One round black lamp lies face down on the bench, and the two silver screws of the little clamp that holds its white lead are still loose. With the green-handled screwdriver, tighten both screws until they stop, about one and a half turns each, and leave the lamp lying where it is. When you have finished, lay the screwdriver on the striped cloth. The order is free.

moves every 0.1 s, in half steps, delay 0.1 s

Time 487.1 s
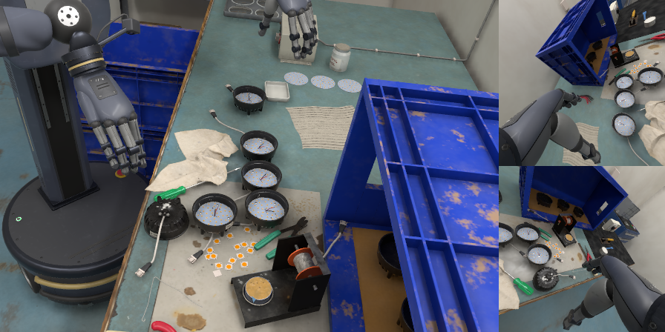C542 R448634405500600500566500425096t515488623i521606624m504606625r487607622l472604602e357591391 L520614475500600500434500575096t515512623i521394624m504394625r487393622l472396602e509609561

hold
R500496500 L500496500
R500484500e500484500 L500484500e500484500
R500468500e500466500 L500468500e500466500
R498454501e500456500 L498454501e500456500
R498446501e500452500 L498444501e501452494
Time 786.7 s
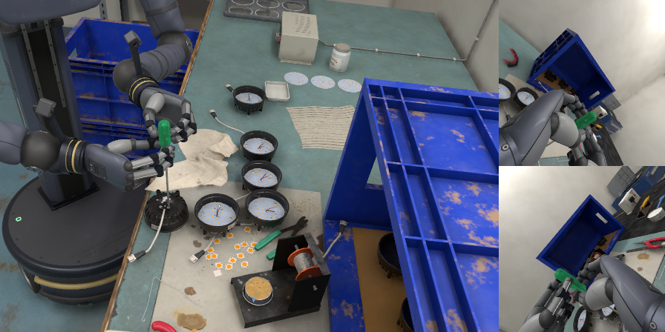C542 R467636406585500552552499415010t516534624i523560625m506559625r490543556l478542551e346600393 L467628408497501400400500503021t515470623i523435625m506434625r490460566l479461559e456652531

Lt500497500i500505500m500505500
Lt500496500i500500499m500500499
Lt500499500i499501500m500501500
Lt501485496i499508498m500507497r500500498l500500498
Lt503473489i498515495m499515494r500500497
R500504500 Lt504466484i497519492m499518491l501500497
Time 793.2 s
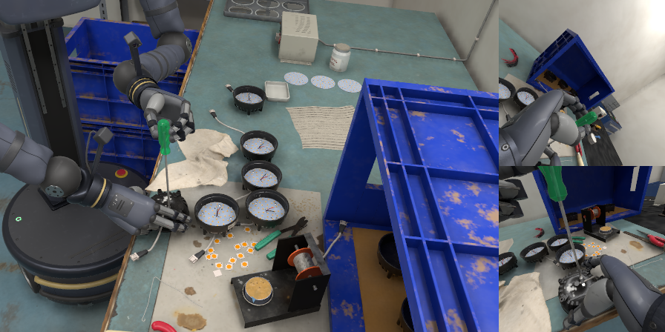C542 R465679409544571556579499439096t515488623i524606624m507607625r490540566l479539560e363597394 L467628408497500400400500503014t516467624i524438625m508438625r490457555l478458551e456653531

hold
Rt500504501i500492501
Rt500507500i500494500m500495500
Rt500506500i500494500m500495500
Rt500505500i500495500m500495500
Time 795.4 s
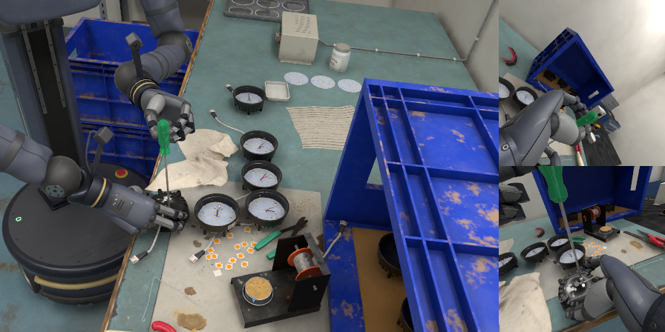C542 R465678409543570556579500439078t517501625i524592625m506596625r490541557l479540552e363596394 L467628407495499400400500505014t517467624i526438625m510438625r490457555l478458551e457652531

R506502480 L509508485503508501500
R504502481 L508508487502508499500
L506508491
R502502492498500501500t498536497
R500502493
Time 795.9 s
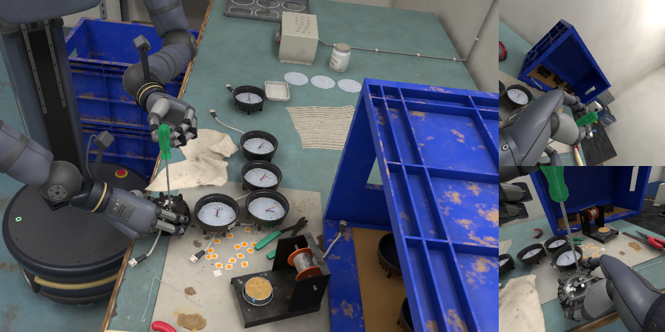C542 R466679406544570556579500439078t518500625i524591625m506595625r490543556l478541551e367593394 L468628405488499401401500512014t517467624i526438625m510438625r490457555l478458551e460651530

hold
Lt502467484m495520490
L504510502
L507512507503502501500m497518491
Rt497536497 L509514506503514501500m504514494e508500523
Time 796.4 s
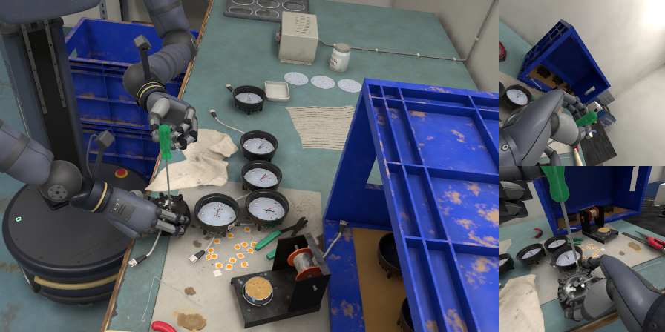C542 R466679406543571556579500439078t518500625i524591625m506595625r490543556l478541551e367593394 L468628405488499401401501512014t516468624i525439625m500439625r490457555l478458551e461651531

L510516501501528502500e521494529
L507514500501524502500e524492522
Lt500466484m501515493e515494512
Rt496535497 L502510499
hold
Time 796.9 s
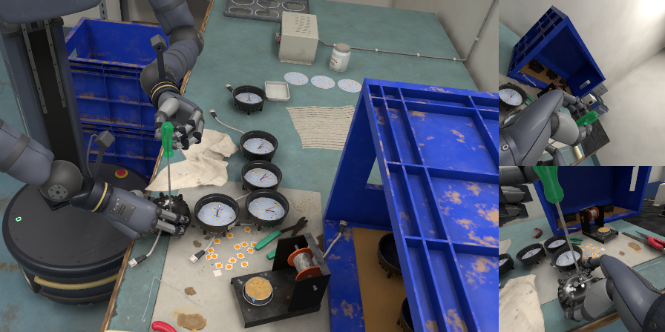C542 R466679406543571556579500439078t518500625i524591625m506595625r490543556l478541551e367593394 L469629406475499403403501525014t519467624i526439625m505438625r490457555l478458551e464650535

hold
Le495504503
L502512499503502501500e491506504
L503514498503514501500t498467485m500516493e508498509
Rt496536497 L507514496501526502500
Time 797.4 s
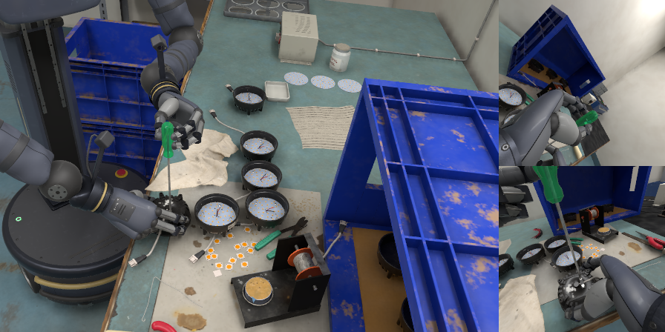C542 R466678406543571556579500439078t517500625i524591625m506595625r490543556l478541551e367593394 L469629406473499404404500527014t519467624i525439625m505439625r490457555l478458551e464650535

L509512499501524502500
L507512500
hold
hold
Lt497466484
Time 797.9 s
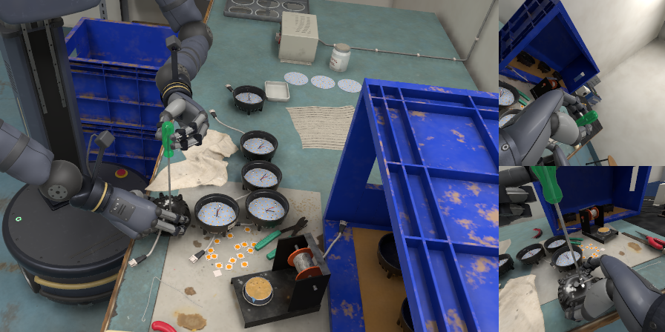C542 R466678406543571556579500439078t517500625i524591625m506595625r490543556l478541551e367593394 L469629406461498408408500539013t518468624i525440625m507439624r490457555l478458551e470647537

L503514498503504501500
L505514497503516501500
L507514496502528499500
L509514499502522499500
hold
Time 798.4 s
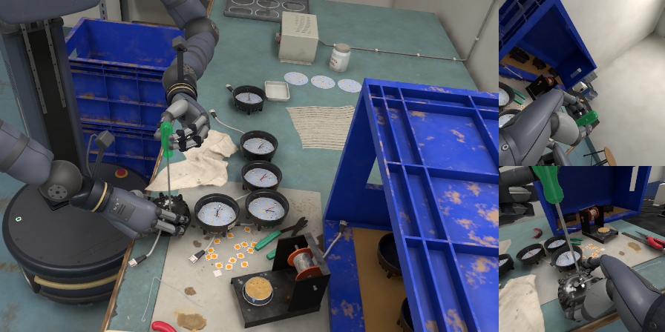C542 R466678406543571556579500439078t517500625i524591625m506595625r490543556l478541551e367593394 L469629405452498412412500548013t518468624i525440625m507440624r490457555l478458551e476643537

hold
Lt496465484i497514495m499514495
L503514498503504501500
L504516495503516501500
L508516495503528501500
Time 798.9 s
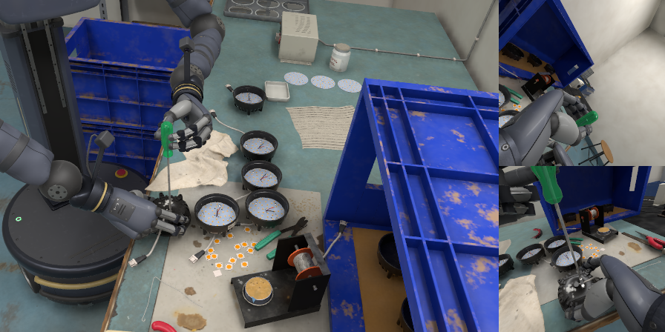C542 R466678406543571556579500439078t517500625i524591625m506595625r490543556l478541551e367593394 L469629406448498415415500552013t518469624i526440625m507440624r490457555l478458551e478641537

L511514498503522501500t495464482i496512495m499513494
hold
Rt495536497m501485499
hold
L503516498503502498500
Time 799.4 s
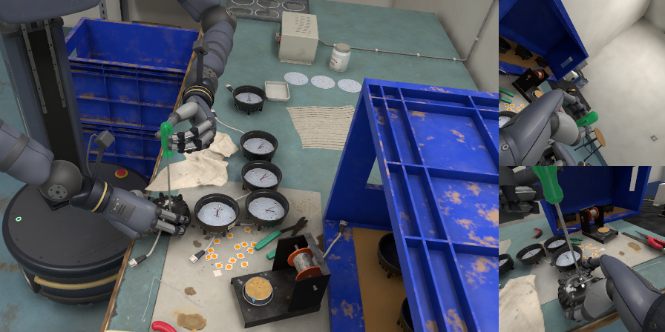C542 R466678406543571556579500439078t517500625i524591625m506595625r490543556l478541551e367593394 L469629405437498422422500563013t516469624i524441624m507440624r490457555l478458551e485635537

L505516497503514498500
L507516496503524501500
L511516495503530501500i498513496m499512496
L508516495503530501500
L508516497503520498500
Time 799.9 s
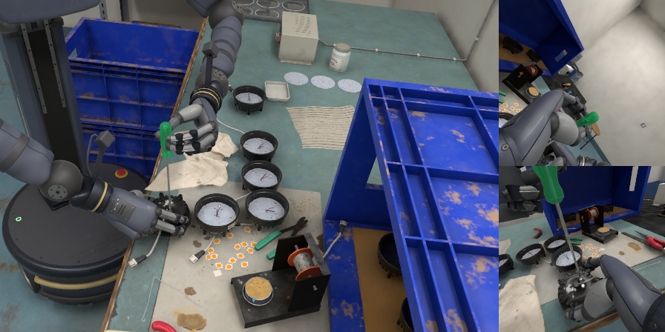C542 R466678406543571556579500438078t517500625i524591625m507595625r490543556l478541551e367593394 L469629405425498434434500575013t516469624i525441624m507441624r490457555l478458551e493626533

L504514499
hold
hold
hold
L505514497502518499500
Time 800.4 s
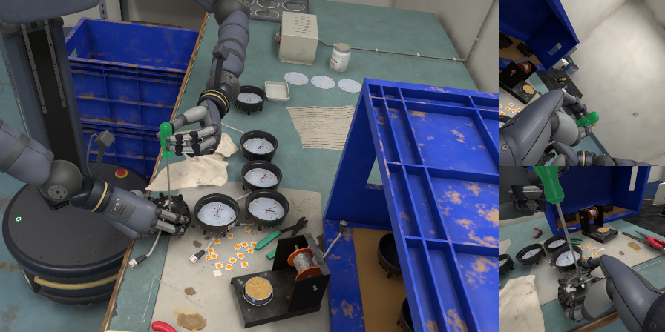C542 R466678406544571556579500438078t517500625i524591625m507595625r490543556l478541551e367593394 L469629405422499438438500578013t515469625i525441625m507440624r490457555l478458551e494624532

L507514496503530501500
L507514496503524501500
L503514498
L503514501
hold
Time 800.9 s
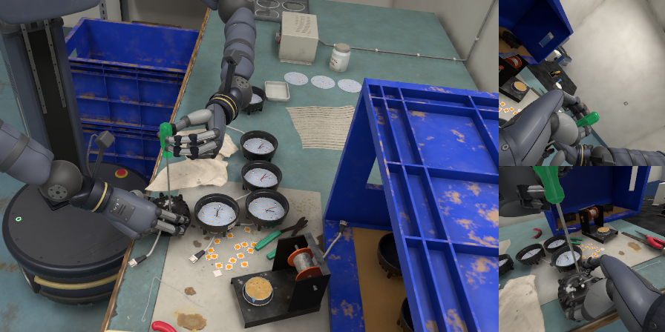C542 R466678406543571556579500438078t517500625i524591625m507595625r490543556l478541551e367593394 L469629405414498449449499586013t515469625i525441625m507441624r490457555l478458551e496619528

hold
Lt499464482m499511496
L503514501502500499500
L501514502502490499500
L499514503502476499500
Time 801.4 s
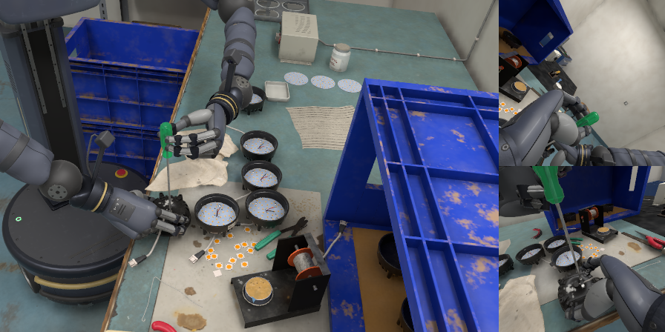C542 R466678406544571556579500438078t517500625i524591625m507595625r490543556l478541551e367593394 L469629405414498449449499586013t515469625i525441625m507441624r490457555l478458551e496619528

L501512504502468499500
Rt496529498i499486500m500488499 L499510506501466497500
Rt498511500i500495500m500495500 L498508504501466497500
Rt500499500i500501500m500501500 L497506502500466500500i496515494m498513495
Rt500498500i500502500m500502500 L501506502500478500500
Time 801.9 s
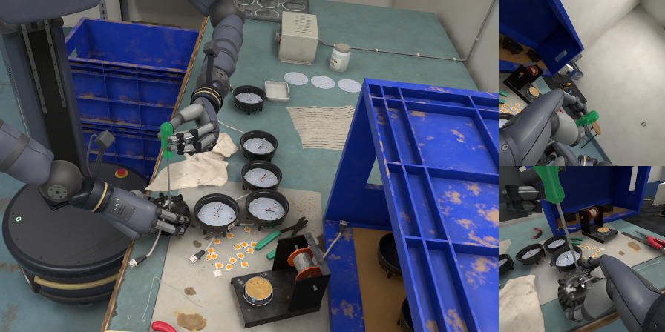C542 R466678406543571556579500438078t517500624i525591625m507595625r490543556l478541551e367593394 L469629405431499428428500569013t515467624i526439626m507438625r490457555l478458551e490630535

Rt500497500i500503500m500503500 L503506501500490500500t500467484i496517493m499515493
Rt499497500i500504500m500504500 L504508499
Rt498493499i499508500m500507500r500498503l501498502
Rt498493499r500498506l500498505
Rt498496500r500498506
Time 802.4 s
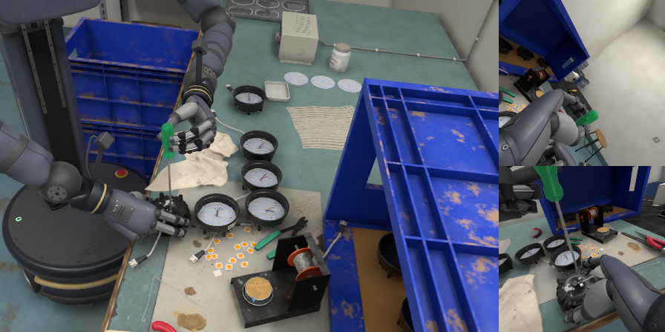C542 R466679405543571556579500439090t517494624i525597625m507600625r490542556l478541551e367593394 L469629405438499421421500562013t515466623i525438626m507438626r490457555l478458551e485635537

R502488499i500503500r500500503
R502474499i500502500r500500502l500501503
R500458500r500500502
R498450501r500499503l501500503
R500462500r500500502
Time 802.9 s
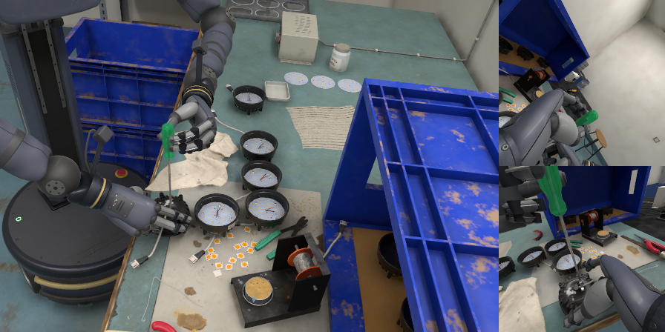C542 R466674405543571556579500439096t515490624i524604625m507604625r490540563l478540557e365590393 L469629405438499421421500562013t515466623i525438626m507438626r490457555l478458551e485636537

Rr500500502
Rl500500501
Rr500500501
Lt500468485i496518493m498516493
L502502499
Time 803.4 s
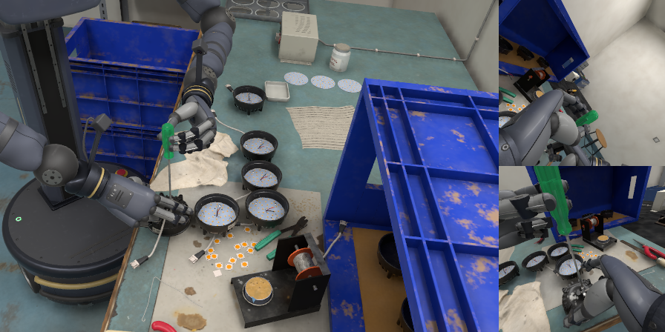C542 R466669405543571556579500439096t515490624i524603625m507604625r490540566l478539559e362588392 L469629405438499421421499562013t515466623i525438626m507438626r490457555l478458551e485636537

R500500500 L502498499
L503490501
L501482502
L500470500t504468485m500517492
L500464500
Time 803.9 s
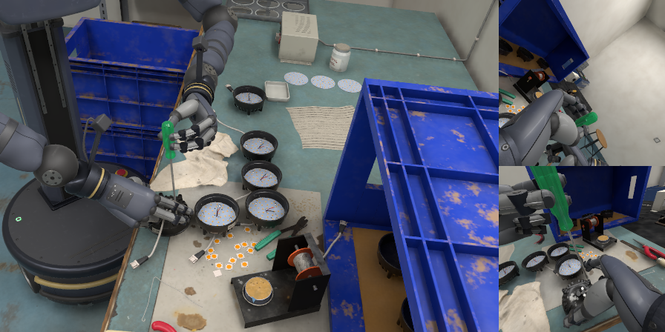C542 R466669405543571556579500439096t515490624i524603625m507604625r490540566l478539560e362588392 L470627405439499421421499561013t511466623i525440625m505437626r490457555l478458551e486634537

L500472500
hold
Lt506468485
hold
L498496501
L502476511507500496500
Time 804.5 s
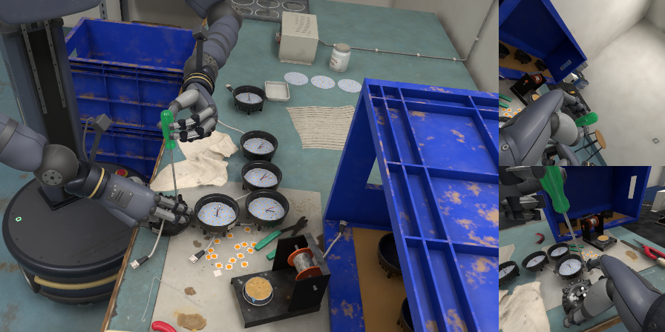C542 R466669405543571556579500439096t515490624i524604625m507604625r490540566l478539560e362588392 L470622405439499421421499561013t512466623i525440625m507437626r490457555l478458551e489631536

L510452522513500491500t507468485m498518491
L523444538520498487500
R499498498t500501500i500499500m500499500 L533454550525498484500
R490478488 L544470555527498482500
R477456472t500504501i500498500m500497500 L548484555528498481500t507467484i496517492m501516492
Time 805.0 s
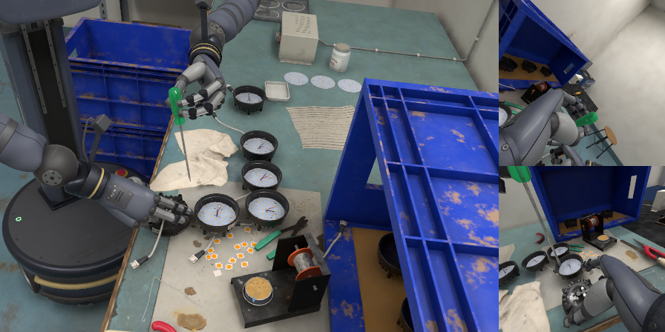C542 R466669405543571556579500439096t515490624i524603625m507604625r490540566l478539560e362588392 L474612412440515421420498560013t513467623i525440625m504438626r490457556l478458551e503611542

R461438459t500506501m500498500e483418492 L550492554528498481500e530390545
R449432455t500512502i500496501m500496500r500500499l501500499e466420491 L552496554527498480500e520398544
R435436456t500505500i500495500m500495500r500500501l501500500e448430494 L552502554528498481500
R426444457t500506500i500492500m500492500e440442496 L552504554528498481500
R422450458t500501499i500490499m500489500r500500501e431448500 L555506555527498482500
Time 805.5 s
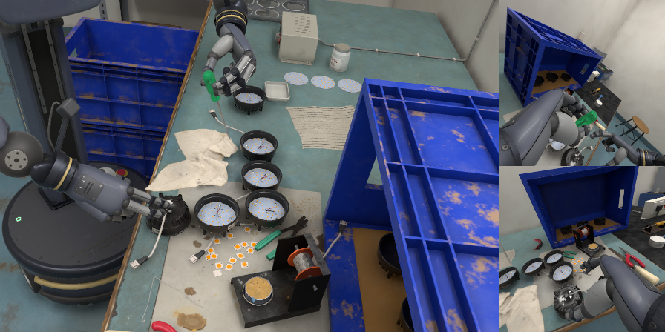C542 R455654395544571555579500438084t515500625i524598626m507599625r490540565l479539559e355569390 L488612427447544428418497558013t515467624i523439625m506438625r490457555l478458551e510584554

R421454461t499503500i500490500m500493500e428454504 L558512555528498481500
R434462469t499504500i500495500m500495500e438470505 L561516556528498481500
R450474478i500496500m500496500e450486504 L562520558528498481500
R472486487t500503500m500496500e471496503 L563524559528498481500
Rt500503500i500499500e491498501 L563526559527500482500
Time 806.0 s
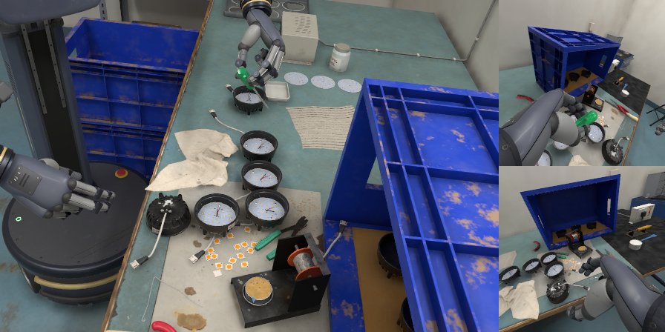C542 R437643386544571555579500438068t515504625i524587625m507588625r490540566l479539560e338560391 L504616443458569441416497555013t515467624i523439625m506438625r490457555l478458551e508572565

Rt500503500 L563530559527498482500
Rt500504500i500497500m500497500r500500499l500500499 L566532560527498482500
Rt500501500i500499500m499500500l500499500 L563534559525498484500
Rt500503500i500498500m500498500 L562534558523498485500
Rt500500499i500502500m500501500l500500501 L561536556523498485500e495496511
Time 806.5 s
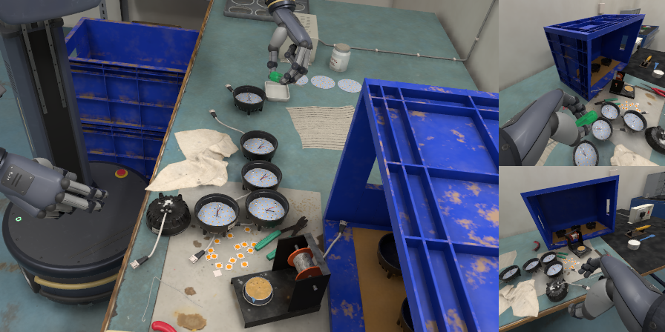C542 R436642385543571556579500439061t515508625i524584625m506584625r490540566l479539559e336560391 L522625459471587459415497553013t515467624i523439625m506438625r490457555l478458551e506571572

Rr500500501 L562540555523498485500
Rt500499500 L561542553522498483500
L558546552522498483500
L557548551523498485500
L556554549522498486500
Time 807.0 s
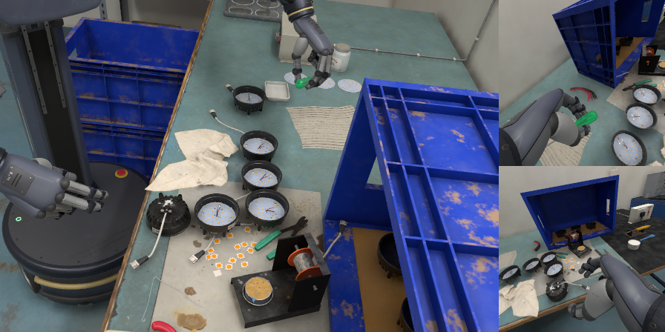C542 R436642385543571556579500439062t515508624i524586625m506585625r490540566l479539560e336560391 L540638476487597480414499551013t515467624i523439625m506438625r490457555l478458551e505573575

L551562545520498487500
L545570540518498488500
L535578532514498488500e509512477
L528586525511498491500e512512471
L520590516508500495500e509524466
